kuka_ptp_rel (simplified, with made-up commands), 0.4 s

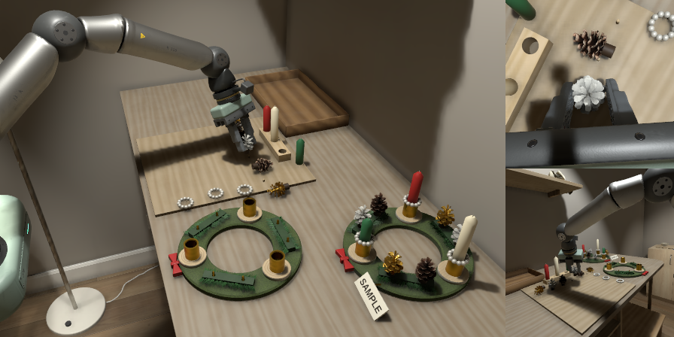R joints -39 55 -29 67 -3 57 82, 690 185 953, 23 -37 -90, -85 -53 0, 35. Torso joints 539. Camera 387 -767 1572, 26 78 -57, 94 -33 -1

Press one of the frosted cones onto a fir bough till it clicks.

PTP_REL {A1 0.27, A2 -14.84, A3 0.05, A4 24.05, A5 -4.42, A6 -14.88, A7 -11.53}
GRIP(24.0)
